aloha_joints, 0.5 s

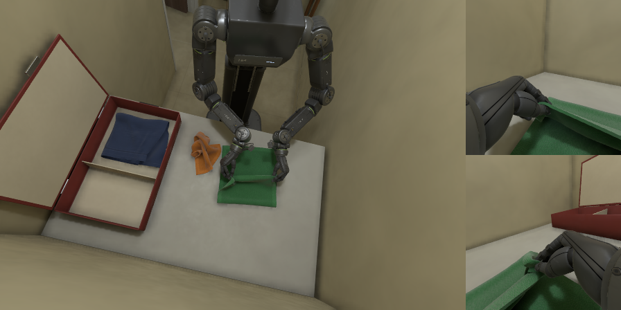R joints 6 5 -40 89 -61 -70 138, 531 -92 62, 80 14 -59, 32 -92 21, 1, tips 12 32 105, 19 44 106, 4 46 107, -10 38 102, -23 40 92. L joints 13 30 -50 98 -38 -46 129, 543 114 62, 60 -47 -64, -75 -60 -27, 0, tips 10 -36 105, 19 -44 106, 2 -44 106, -10 -38 102, -23 -40 92. Torso joints 784. Base. Camera 815 -186 1097, -35 10 -93, 1 99 10
[0.228, 0.522, -0.865, 1.703, -0.665, -0.807, 2.248, 0.00, 0.010, -0.036, 0.105, 0.019, -0.044, 0.106, 0.002, -0.044, 0.106, -0.010, -0.038, 0.102, -0.023, -0.040, 0.092, 0.113, 0.082, -0.703, 1.550, -1.058, -1.219, 2.400, 0.01, 0.012, 0.032, 0.105, 0.019, 0.044, 0.106, 0.004, 0.046, 0.107, -0.010, 0.038, 0.102, -0.023, 0.040, 0.092, 0.784, 0.000, 0.000, 0.000]

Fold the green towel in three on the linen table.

[0.214, 0.514, -0.878, 1.664, -0.719, -0.787, 2.302, 0.00, 0.018, -0.074, 0.082, 0.015, -0.022, 0.095, 0.004, -0.032, 0.099, -0.010, -0.038, 0.102, -0.023, -0.041, 0.092, 0.104, 0.078, -0.711, 1.506, -1.083, -1.204, 2.450, 0.00, 0.018, 0.068, 0.083, 0.014, 0.020, 0.094, 0.004, 0.033, 0.100, -0.010, 0.038, 0.102, -0.023, 0.039, 0.092, 0.785, 0.000, 0.000, 0.000]
